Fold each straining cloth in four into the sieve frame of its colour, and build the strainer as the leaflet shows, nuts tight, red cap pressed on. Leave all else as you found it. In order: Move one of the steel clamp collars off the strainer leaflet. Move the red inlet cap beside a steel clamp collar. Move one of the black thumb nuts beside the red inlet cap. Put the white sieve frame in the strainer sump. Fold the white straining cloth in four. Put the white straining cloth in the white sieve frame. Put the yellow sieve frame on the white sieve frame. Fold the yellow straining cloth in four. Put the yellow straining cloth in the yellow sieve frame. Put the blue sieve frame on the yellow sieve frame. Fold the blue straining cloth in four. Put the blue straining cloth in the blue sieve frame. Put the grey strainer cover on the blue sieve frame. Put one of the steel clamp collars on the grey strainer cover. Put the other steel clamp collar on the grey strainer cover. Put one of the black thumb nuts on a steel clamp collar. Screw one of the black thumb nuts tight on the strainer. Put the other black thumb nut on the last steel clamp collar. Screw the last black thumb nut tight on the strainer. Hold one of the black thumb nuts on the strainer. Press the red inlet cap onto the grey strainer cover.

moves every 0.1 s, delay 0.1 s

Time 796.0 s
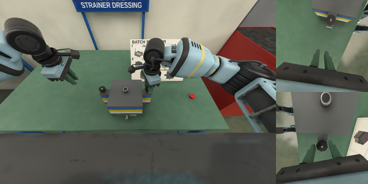C555 R516605327499600500471499596043e589560303 L426589326501599514500514401016e368551269 E500554

hold
R500501500500500500493
hold
R500500500500500500493
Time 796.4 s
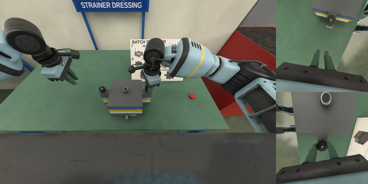C555 R516605327499600500471499596033e589560303 L426589326501599514500514401016e368551269 E500554

hold
R500500500500500500493
hold
hold
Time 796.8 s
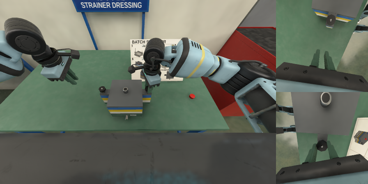C555 R516605327499600500471500596033e589560303 L426589326501599514500514401016e368551269 E500554

hold
hold
hold
R500500500500508500500
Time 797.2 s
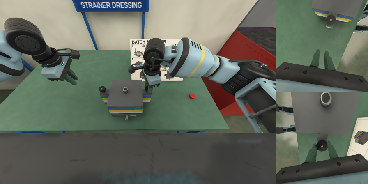C555 R516605327499600500471500596033e589560303 L426589326501599514500514401016e368551269 E500554

R500500500500523500500
R500500500500535500500
R500500500500539500500
R500500500500540500500
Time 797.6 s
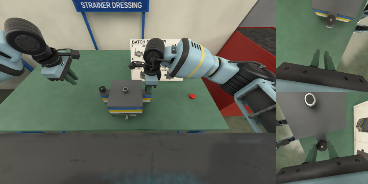C555 R516605327499600501508499600033e589560303 L426589326501599514500514401016e368551269 E500554

R500500500500540500500
R500500500500539500500
R500500500500539500500
R500500500500540500500
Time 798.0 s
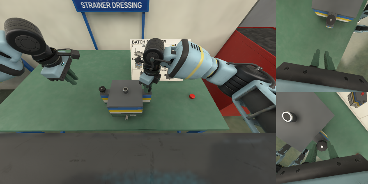C555 R516606327500600501568499573033e588563303 L426589326501599514500514401016e368551269 E500554

R500500500500540500500
R500500500500540501500
R500500500500540501500
R500500500500539501500
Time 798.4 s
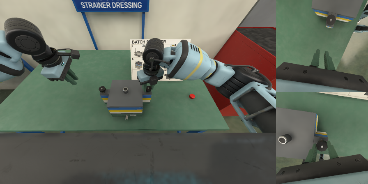C555 R516606327500600501598499521033e587565303 L426589326501599514500514401016e368551269 E500554

R500500500500539501500
R500500500499540501500
R500500500500540501500
R500500500500540500500
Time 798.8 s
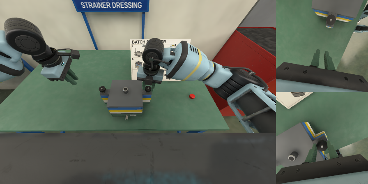C555 R516606327501600501593500463033e587567302 L426589326501599514500514401016e368551269 E500554

R500500500500540500500
R500500500500539500500
R500500500500539500500
R500500500500540500500
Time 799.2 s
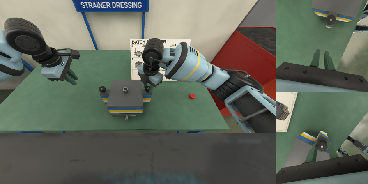C555 R516606327501600500556499417033e585570302 L426589326501599514500514401016e368551269 E500554

R500500500500532500500
R500500500500516500500
hold
R500500500500498500490
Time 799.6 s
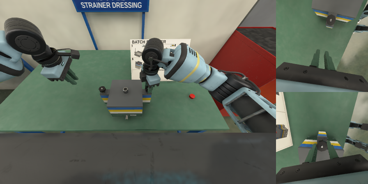C555 R516606327501600500529499404033e585571302 L426589326501599514500514401016e368551269 E500554

hold
hold
hold
hold
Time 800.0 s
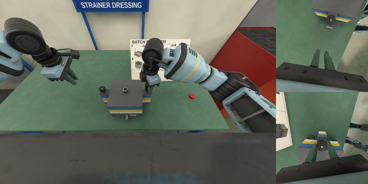C555 R516606327501600500531499405032e585571302 L426589326501599514500514401016e368551269 E500554

hold
hold
hold
hold
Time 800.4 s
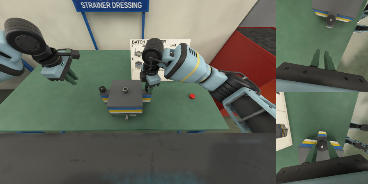C555 R516606327501600500531499405032e585571302 L426589326501599514500514401016e368551269 E500554

hold
hold
hold
hold
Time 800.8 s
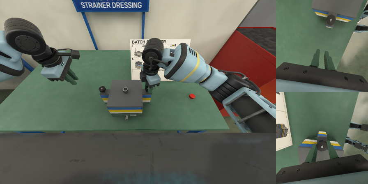C555 R516606327501600500531499405032e585571302 L426589326501599514500514401016e368551269 E500554

hold
hold
hold
hold
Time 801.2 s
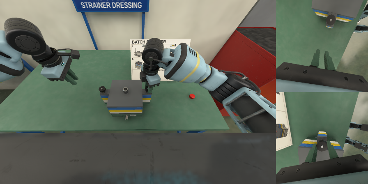C555 R516606327501600500531499405032e585571302 L426589326501599514500514401016e368551269 E500554

hold
hold
hold
hold
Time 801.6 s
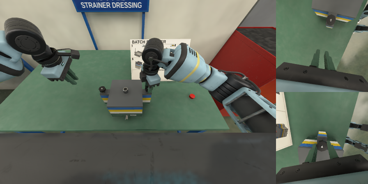C555 R516606327501600500531499405032e585571302 L426589326501599514500514401016e368551269 E500554

hold
hold
hold
hold
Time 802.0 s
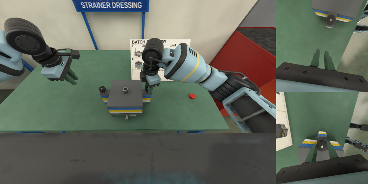C555 R516606327501600500531499405032e585571302 L426589326501599514500514401016e368551269 E500554

hold
hold
hold
hold
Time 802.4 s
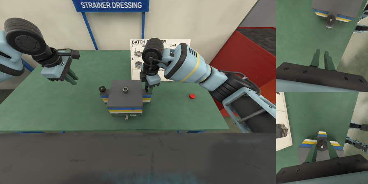C555 R516606327501600500531499405032e585571302 L426589326501599514500514401016e368551269 E500554

hold
hold
hold
hold
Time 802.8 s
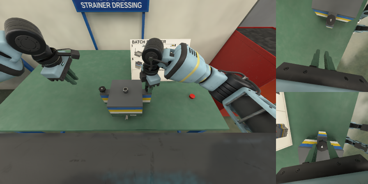C555 R516606327501600500531499405032e585571302 L426589326501599514500514401016e368551269 E500554

hold
hold
hold
hold
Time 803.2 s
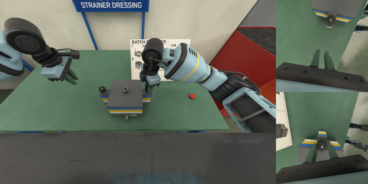C555 R516606327501600500531499405032e585571302 L426589326501599514500514401016e368551269 E500554

hold
hold
hold
hold
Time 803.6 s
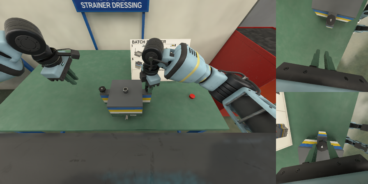C555 R516606327501600500531499405032e585571302 L426589326501599514500514401016e368551269 E500554

hold
hold
hold
hold
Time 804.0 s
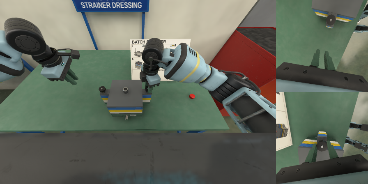C555 R516606327501600500531499405032e585571302 L426589326501599514500514401016e368551269 E500554

hold
hold
R500500500500500500511
hold
